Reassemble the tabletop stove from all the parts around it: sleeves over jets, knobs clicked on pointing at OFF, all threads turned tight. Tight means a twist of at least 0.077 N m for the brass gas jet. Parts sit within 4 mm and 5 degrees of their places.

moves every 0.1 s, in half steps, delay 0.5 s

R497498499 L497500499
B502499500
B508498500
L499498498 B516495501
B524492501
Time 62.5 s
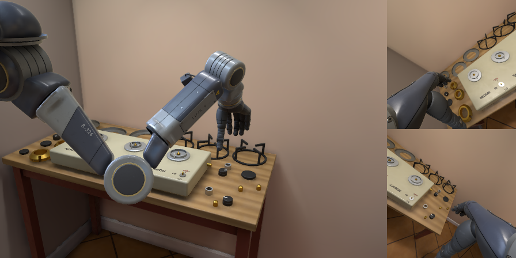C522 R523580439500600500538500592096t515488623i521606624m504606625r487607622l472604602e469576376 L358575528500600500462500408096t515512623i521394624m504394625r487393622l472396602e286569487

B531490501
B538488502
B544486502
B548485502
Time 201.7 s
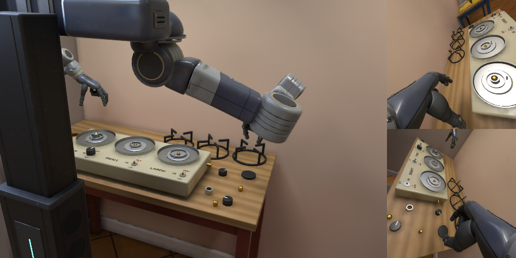C522 R555604497501600500438501578023t515521624i515573625m506543574r490540566l478539560e546553406 L383606591500600499401500485094t515507624i524399625m506399626r490460566l479461559e328541520

R484512487500490500500t500504500i500496500
R469528469500480500500
R452544454500476500500
R441556448500476500500t501502500i501497500l500500499e472532466
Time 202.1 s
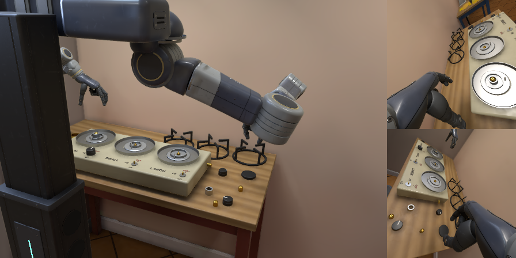C522 R555604495501600500438500578023t515521624i515573625m506543574r490540566l478539560e545553406 L383605589500600500401500485094t515507624i524399625m506399626r490460566l479461559e328541519

R433564444500476500500t500501500i500498500l501500500e469530463
R433566442501478502500t500502500i500497500e466528462
R433566442501478502500t500500501i499500500
R435564442500476500500t500503500i500497500
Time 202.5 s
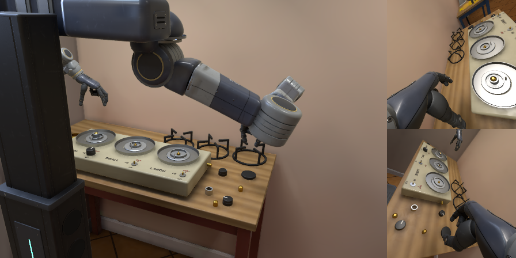C522 R552607493501600500432501574019t515523624i515571625m506543574r490540566l478539560e544555405 L383605590500600500401500485094t515507624i524399625m506399626r490460566l479461559e328541519

R439564446498476501500t500499500i500501500
R448564454498476501500e477518485
R462554468500476500500i500501500e491512499
R479542480500478500500
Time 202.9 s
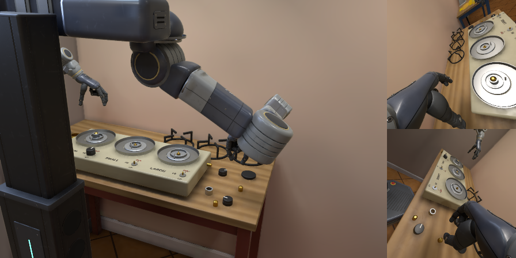C522 R538621481500600500420500561016t515525624i515569625m506543574r490540566l479539560e537562396 L383605589500600500401500485094t515507624i524399625m506399626r490460566l479461559e328541519

R490522491
R499506496498496501500
hold
hold
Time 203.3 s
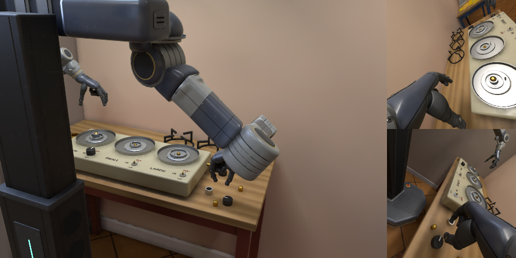C522 R525635470500600500411500545015t515525624i515569625m506543574r490540566l479539560e530567390 L383605589500600500401500485094t515507624i524399625m506399626r490460566l479461559e328541519

hold
R499500498
hold
R501502497
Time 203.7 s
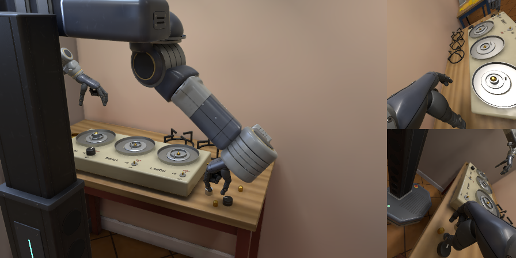C522 R522641468500600500407500536016t515525624i515569625m506543574r490540566l479539560e530568391 L383605590500600500401500485094t515507624i524399625m506399626r490460566l479461559e328541519

hold
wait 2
R499510498502500499500t500502500i500499500
R499520498t501506499i501494499m500500498r500500499l500500499
R499526498t500501500i500499500m500501500r499500500l500499500
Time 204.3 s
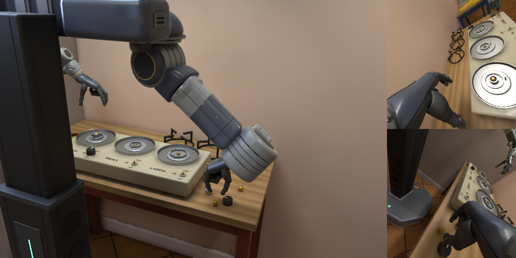C522 R522641468500600500407500536016t515525624i515569625m506543574r490540566l479539560e530568391 L383605589500600500401500485094t515507624i524399625m506399626r490460566l479461559e328541519

R499526498t500505499i500495499m500500499r500500499l500500499
R499524498t500499500i499501500m500500501r500500501l500500501
R499524498t500504499i500496499m500500499r500500499l500500499
R499520498t500497501i500503501m500500501r500500501l500500501
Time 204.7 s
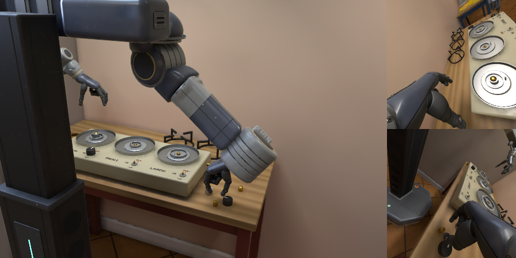C522 R522642468500600500407500536016t515525624i515569625m506543574r490540566l479539560e529569391 L383605589500600500401500485094t515507624i524399625m506399626r490460566l479461559e328541519

R500516500t500501500i500498500m500501500r500501500l500500499
Rt500505499i500494499m500500498r500501498l500500498
R499502498t500498500i499501500m500500501r500500501l501500500
Rt500497501l500500501
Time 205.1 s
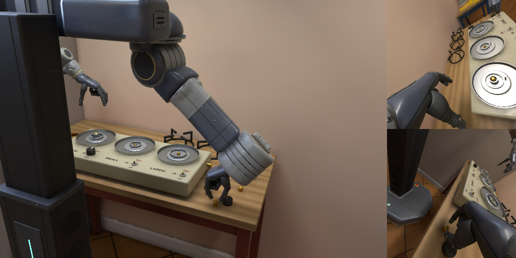C522 R522648468500600500407500536010t515529623i516565625m506543574r490540566l479539559e528571393 L383605589500600500401500485094t515507624i524399625m506399626r490460566l479461559e328541519

Rm500500502r500500502
Rt500502501i500497501
Rt500505500
Rt500506500i501495500
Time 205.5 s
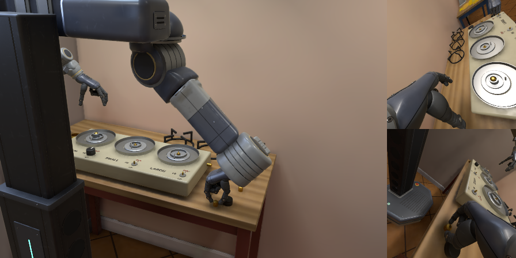C522 R522651468500600500407500536009t515530624i516564625m506544573r490541565l479539559e528573394 L383605589500600500401500485094t515507624i524399625m506399626r490460566l479461559e328541519

Rt500505500i501493500
Rt500505500i501493500
Rt500502499i500497499
Rt501508497i501492496m500500498r500500498l501500499
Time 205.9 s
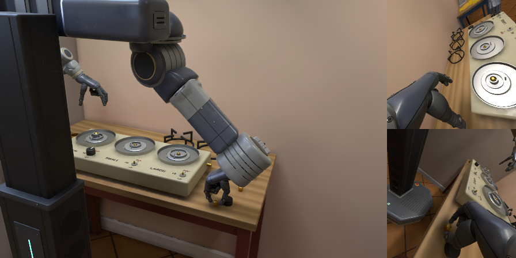C522 R522651468500600500407500536012t515527624i515566625m506544574r490540566l478539560e528573394 L383605589500600500401500485094t515507624i524399625m506399626r490460566l479461559e328541519

Rt501513495i502487494m500500497r500500497l501500497
R499496498502498499500t501515495i502487495m500500497
R498476501502490499500m500500497r500500497
R497454503500482500500m500500497r500500497l501500497e525476510
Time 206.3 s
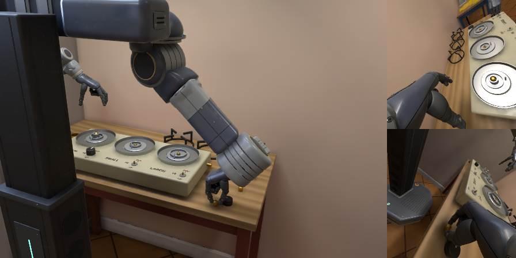C522 R522651468500600500407500536005t515532625i516560627m506544574r490541566l478539560e528573394 L383605589500600500401500485094t515507624i524399625m506399626r490460566l479461559e328541519

R489440515500474500500m500500497e537472524
R481438529500468500500m500500497r500500497e543474539
R472444543500466500500m500500497r500500497l500500498
R464454552500466500500
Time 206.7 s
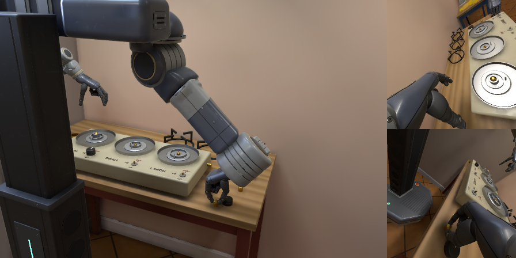C522 R522650468501600501406500534004t515533624i516559625m506544572r490540564l479539557e528573393 L383605590500600500401500485094t515507624i524399625m506399626r490460566l479461559e328541519

R460466558500466500500m500500497r500501497l500501498
R461472560500466500500
R459476561501464502500
R460480563501464502500t502514496m500501498r499501499l500501499e517490605
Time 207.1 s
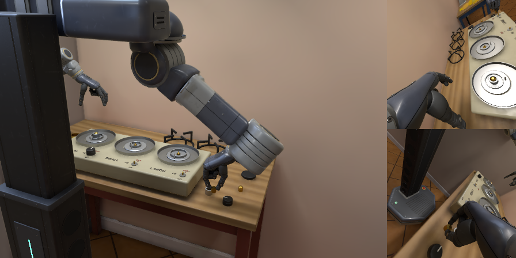C522 R519638473501600501401501514004t515533624i516559625m507544568r490540560l479539554e534568398 L383605589500600500401500485094t515507624i524399625m506399626r490460566l479461559e328541519

R458480563500466500500e511484607
R460480563500466500500e502484606
R460480563500466500500m500500499r500501499l500501499e492486606
R460480563502466499500e483484605
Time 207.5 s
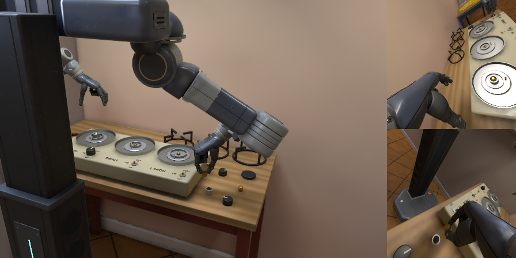C522 R512631484501600501400501492004t515533624i516559625m507544565r491541558l479540552e542566415 L383605590500600500401500485094t515507624i524399625m506399626r490460566l479461559e328541519

R459480561502466499500e476482604
R457482561500466500500e467480603
R458486563500464500500e455480601
R459492561503466501500e449480595
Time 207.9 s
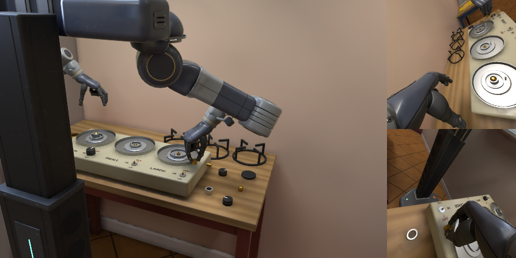C522 R502627500500600500407500463004t515533624i516560625m507545563r490542557l479541551e544563438 L383605590500600500401500485094t515507624i524399625m506399626r490460566l479461559e328541519

R468502545503470501500
R482510526502476499500
R494508511
R500502500500496500500
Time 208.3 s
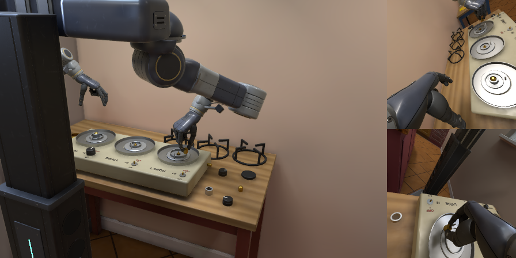C522 R493623514500600500420500440004t515533624i516560625m507545563r490542556l478542551e539559460 L383605590500600500401500485094t515507624i524399625m506399626r490460566l479461559e328541519

hold
hold
hold
hold
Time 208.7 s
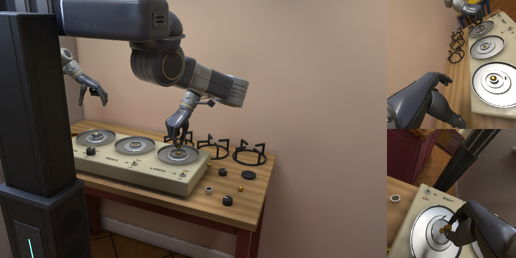C522 R487623523499600501433500425004t515533624i516560625m507545563r490542556l478542551e530556476 L383606590500600500401500485094t515507624i524399625m506399626r490460566l479461559e328540519

hold
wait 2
R503502497
R503506497
R501510497
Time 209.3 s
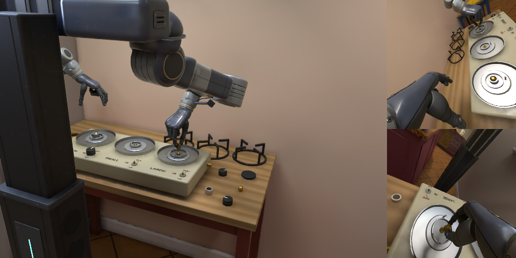C522 R487624523499600500435500424004t515533624i516560625m507545563r490542556l478542551e529556477 L383605590500600500401500485094t515507624i524399625m506399626r490460566l479461559e328540519

R501510497
R501510497
R501510497
R500510496
R500510496
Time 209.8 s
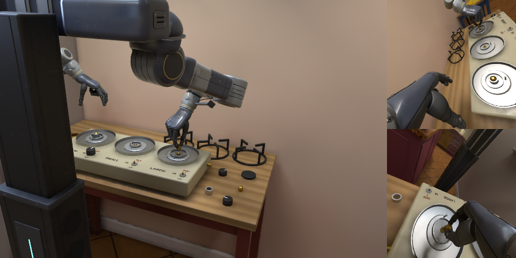C522 R487625523499600500435500424004t515533624i516560625m507545563r490542556l478542551e529557477 L383605590500600500401500485094t515507624i524399625m506399626r490460566l479461559e328540519

R501510497
R501508497
hold
hold
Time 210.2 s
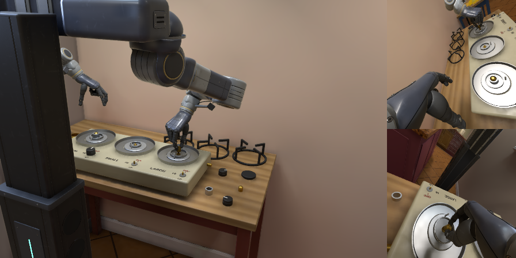C522 R487627523499600500435500424004t515533624i516560625m507545563r490542556l478542551e528558477 L383605590500600500401500485094t515507624i524399625m506399626r490460566l479461559e328540519

R503504497500544500500t503518494i503484494r500501500
R503504497500588500500i503483494e544526430
R503504497500606500500
R502504495500608500500t503518493e539534401
R503504497500608500500
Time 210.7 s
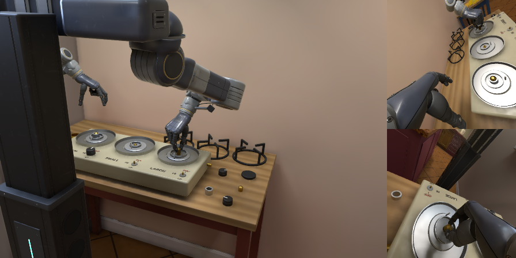C522 R487629523499600500435500424004t515533624i516560625m507545563r490542556l478542551e527559477 L383605590500600500401500485094t515507624i524399625m506399626r490460566l479461559e328540519

R503504497500606500500e521530400
R503504497500602500500
R502504495500596500500
R502504495500590500500
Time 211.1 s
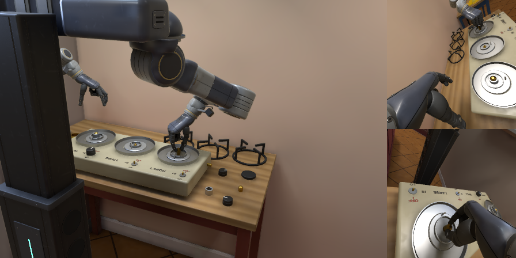C522 R487629523500600501406500466004t515534624i516560625m507545563r490543556l478542551e534563465 L383605590500600500401500485094t515507624i524399625m506399626r490460566l479461559e328541519

R500504496498586501500
R500504496498586501500
R500504496500586500500
R501504497499592498500
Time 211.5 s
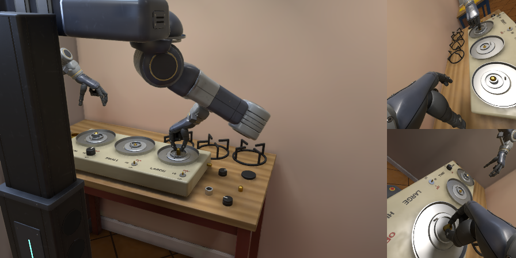C522 R487629523501600500409501541003t515535623i516560625m507545563r490543556l478542551e539570444 L383605589500600500401500485094t515507624i524399625m506399626r490460566l479461559e328541519

R501502497499598498500t502516495i503481493
R501502497500594500500
R501502497500586500500
R503502497499584498500
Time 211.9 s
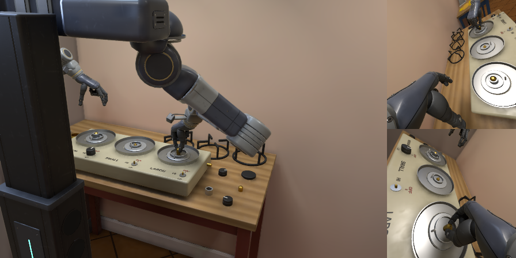C522 R487629523500600499453501588003t515535623i516561625m507545563r490543556l478542551e536577431 L383605590500600500401500485094t515507624i524399625m506399626r490460566l479461559e328541519

R502504495497586499500t503518493e445522551
R502504495497586499500
R501504497499588498500e489492583
R501502497500586500500
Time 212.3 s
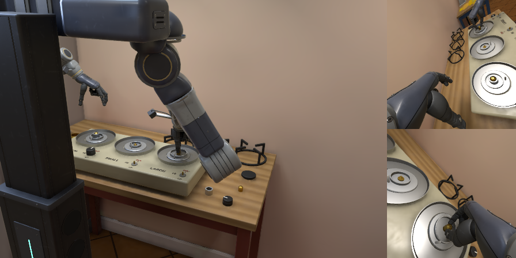C522 R487629523499600500519501598004t515534624i516560625m507545563r490543556l478542551e516593427 L383605589500600500401500485094t515507624i524399625m506399626r490460566l479461559e328541519

R501502497500576500500
R500502496500560500500
R501502497500534500500
R501502497
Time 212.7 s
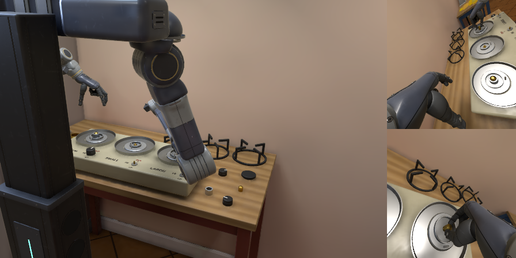C522 R487629523499600499572501569004t516533624i516559625m507545563r490543556l478542551e503599437 L383605590500600500401500485094t515507624i524399625m506399626r490460566l479461559e328541519

hold
hold
R501500497500498500500t501513496i502488496
R501498497499496498500t500504499i500496499
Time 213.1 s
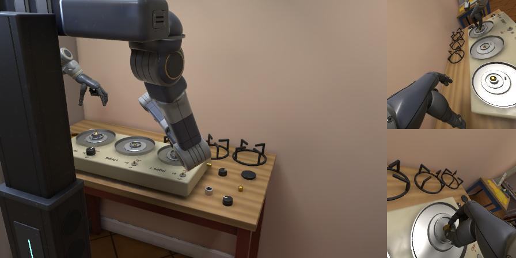C522 R487629523499600500597501525004t516533624i516559625m507545563r490543556l478542551e500597452 L383605590500600500401500485094t515507624i524399625m506399626r490460566l479461559e328540519

R501500497500492500500t500499500i500501500
R501500497500482500500t500498500i500502500
R503500497500452500500t500497500i500503500e516508459
R503500497500422500500t500496500i500504500
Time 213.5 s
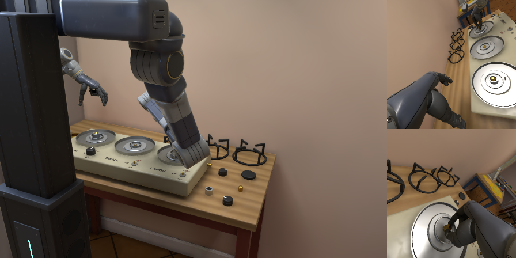C522 R487629523499600500599501516004t516533624i516559625m507545563r490543556l478542551e500596453 L383605589500600500401500485094t515507624i524399625m506399626r490460566l479461559e328540519

R500500496500412500500
R500498496500414500500i500503500m500500501r500499501l500500501
R501498497500416500500m500499505r500498503l500498504e504504428
R502498499500412500500m500499506r500497505l501497504
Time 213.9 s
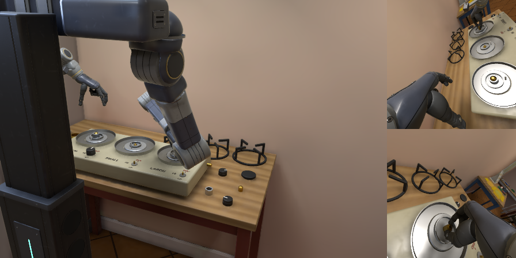C522 R487629523500600499597500523007t516531624i516561625m507545563r490543556l478542551e500597451 L383605590500600500401500485094t515507624i524399625m506399626r490460566l479461559e328540519

R504500499500408500500i499501500m500500506r500498506l500499504
R505500496501404502500m500500504r500500504l500500502
R505500496501400502500m499501504r500500504l500500502
R505500496500400500500m499500502r500500502
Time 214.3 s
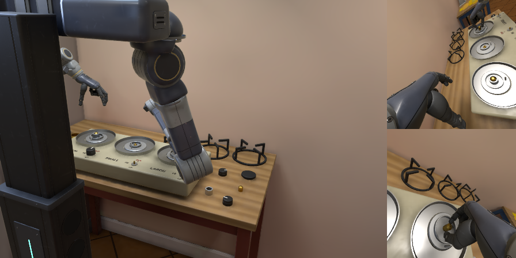C522 R487629523500600499572501569012t516528624i516565625m507545563r490543556l478542551e501600434 L383605589500600500401500485094t515507624i524399625m506399626r490460566l479461559e328541519

R503498497498402501500m500500502r500500502l500500502e595418541
R504498499499402503500m500500502r500500502
R503496501501400502500l500500502
R503494503501398502500m500500502
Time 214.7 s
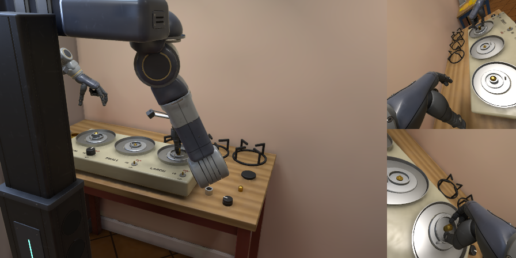C522 R487629523501600499504501600013t516527624i515567625m507544570r490540562l478540555e514594426 L383605590500600500401500485094t515507624i524399625m506399626r490460566l479461559e328541519

R501494502501396502500l501499502
R501496502501396502500
R500498500501398502500
R499498498501398502500e474462604
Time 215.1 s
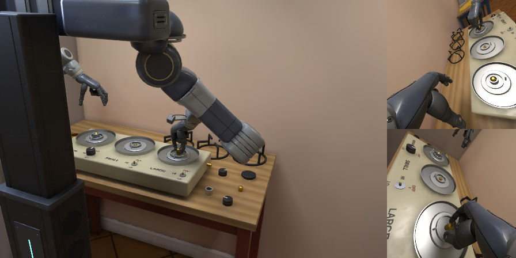C522 R487630522501600499435502576013t516527624i515567626m506544572r490540565l478540557e535578433 L383605590500600500401500485094t515507624i524399625m506399626r490460566l479461559e328540519

R499498498500398500500
R499498498500398500500e456456598
R499498498500398500500
R499498498502398499500e447462578
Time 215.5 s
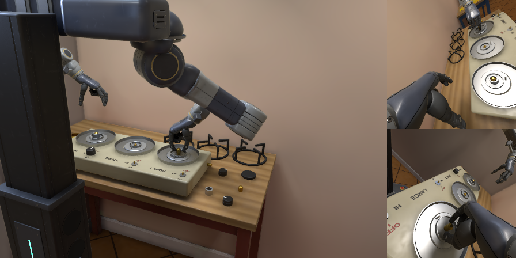C522 R488629523501600500401501510013t516527624i515567626m506544574r490540566l479539560e537569451 L383605590500600500401500485094t515507624i524399625m506399626r490460566l479461559e328540519

R499498498500408500500
R501498497500446500500
R501500497500482500500
hold
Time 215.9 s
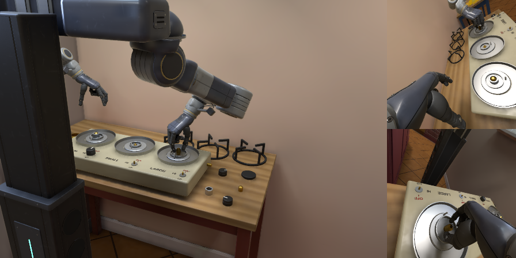C522 R488629523500600500421500438013t516527624i515567626m506544574r490540566l479539560e530561472 L383605590500600500401500485094t515507624i524399625m506399626r490460566l479461559e328540519

R503500497
hold
Ri500499500
R499500496500502500500t500503500i501494500
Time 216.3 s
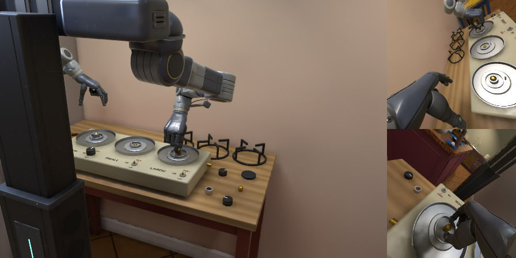C522 R487629523500600500472500404013t516527624i515567626m506544574r490540566l479539560e521555484 L383605590500600500401500485094t515507624i524399625m506399626r490460566l479461559e328540519

R497500497500506500500
R499498498500510500500t499503501i500494500
R501498497500510500500t499503501i500494500
R501500497500514500500t500503500i500499500
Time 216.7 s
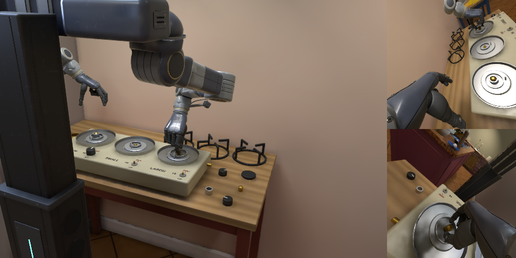C522 R488629523500600500473500404013t516527624i515567626m506544574r490540566l479539560e521555485 L383605590500600500401500485094t515507624i524399625m506399626r490460566l479461559e328540519

R501500497502522499500t500506500
R501500497502546499500t500505498i501493498e523508476
R501500497501578502500t501512496i502485495m500500498r500500498l500501498
R501500497501598502500t502518493i503478492m500500497r500500497l501500497e550528429
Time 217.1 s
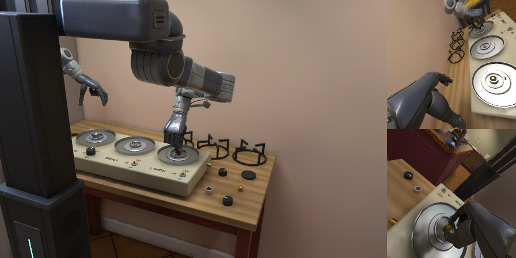C522 R487629523500600500469500405008t515530624i516562626m506544574r490540566l479539560e521556484 L383605590500600500401500485094t515507624i524399625m506399626r490460566l479461559e328540519

R503498497500604500500t503519493i504478491m500500497l501500497
R503498497500606500500i504479492m500500497r500500497l501500497e546534407
R503498497500606500500m500500497r500500497
R503498497502606499500m500500497l500500498e529530399
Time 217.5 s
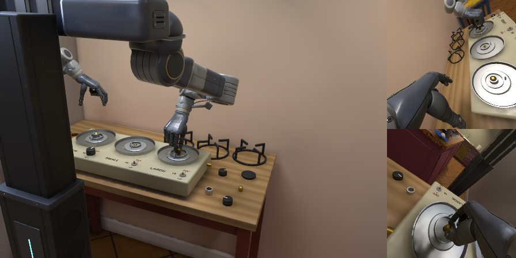C522 R487629523501600500450501413005t514532625i516561626m506544574r490540566l479539560e524557481 L383605590500600500401500485094t515507624i524399625m506399626r490460566l479461559e328540519

R502500495502604499500m500500497r500500497l500500498
R502500495500600500500
R502500495500594500500t505518494m500500497r500500497l500501498e503518430
R500500496499588498500
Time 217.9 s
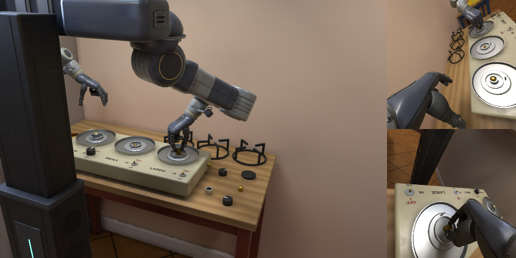C522 R487629523500600500404500471003t514533624i516559626m507544571r490540563l479539556e535564463 L383605590500600500401500485094t515507624i524399625m506399626r490460566l479461559e328541519

R500500494499582498500t506518494m500500497r499501498l500501498
R500500494499584498500e455560455
R498500494501590497500
R498500494501596497500t506518494m500501498r500501499l500501499
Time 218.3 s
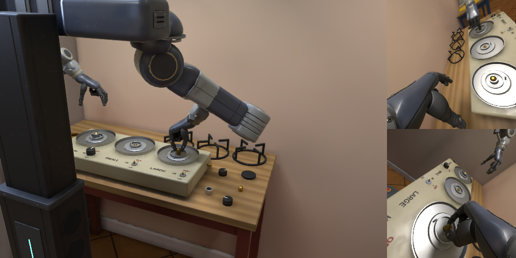C522 R487629523500600500408500539003t513534624i518559626m507544568r491540560l479539554e539571442 L383605590500600500401500485094t515507624i524399625m506399626r490460566l479461559e328540519

R499498496499602498500
R499498496499602498500
R497498497499596498500t506519493r500502499e397550533
R498500494499592498500e438524556
